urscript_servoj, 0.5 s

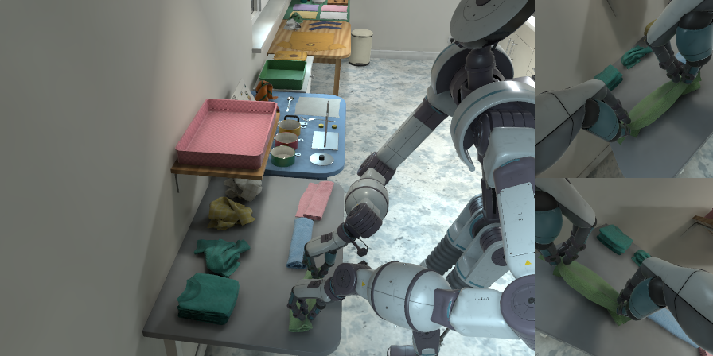R joints 44 7 -76 108 -9 -98 74, 469 213 811, 6 -1 -100, 100 1 6, 0, tips 22 45 155, 30 65 156, 6 62 155. L joints 12 78 -36 121 26 -32 46, 486 383 809, 5 0 -100, -96 29 -5, 0, tips 21 -48 154, 30 -68 156, 6 -69 154. Torso joints 535. Base. Camera 456 1285 1892, 13 -82 -56, -99 -15 -1
servoj([0.7635, 0.1213, -1.3302, 1.8764, -0.1585, -1.7165, 1.2963]) # right
rq_move(255) # right
set_thumb([0.022, 0.045, 0.155]) # right
set_index([0.030, 0.065, 0.156]) # right
set_middle([0.006, 0.062, 0.155]) # right
servoj([0.2108, 1.3628, -0.6282, 2.1057, 0.4579, -0.5657, 0.8034]) # left
rq_move(255) # left
set_thumb([0.021, -0.048, 0.154]) # left
set_index([0.030, -0.068, 0.156]) # left
set_middle([0.006, -0.069, 0.154]) # left
set_torso([0.535])
set_base([0.000, 0.000, 0.0000])

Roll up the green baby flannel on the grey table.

servoj([0.7769, 0.1290, -1.3136, 1.9049, -0.1280, -1.7251, 1.2618]) # right
rq_move(254) # right
set_thumb([0.022, 0.059, 0.151]) # right
set_index([0.029, 0.054, 0.152]) # right
set_middle([0.006, 0.060, 0.153]) # right
servoj([0.2182, 1.3840, -0.6177, 2.1304, 0.4789, -0.5890, 0.8175]) # left
set_thumb([0.023, -0.059, 0.150]) # left
set_index([0.029, -0.058, 0.153]) # left
set_middle([0.006, -0.069, 0.153]) # left
